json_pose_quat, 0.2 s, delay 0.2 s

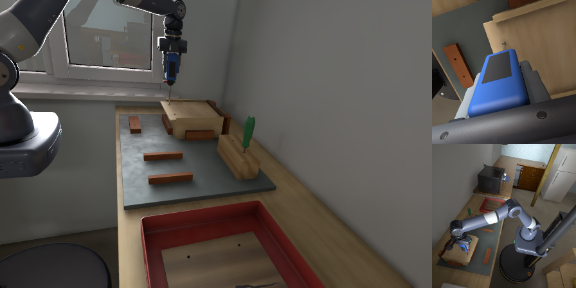R 560 316 252, 0 1 -100, 100 2 0, 42. Base. Camera 354 -726 454, 36 82 -44, 93 -34 14
{"arm": {"position": [0.560, 0.316, 0.252], "rotation": [0.002, -0.701, -0.714, -0.005], "gripper": 0.042}, "base": [0.000, 0.000, 0.000]}

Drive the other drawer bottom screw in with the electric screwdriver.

{"arm": {"position": [0.559, 0.315, 0.239], "rotation": [0.002, -0.701, -0.713, -0.002], "gripper": 0.032}}
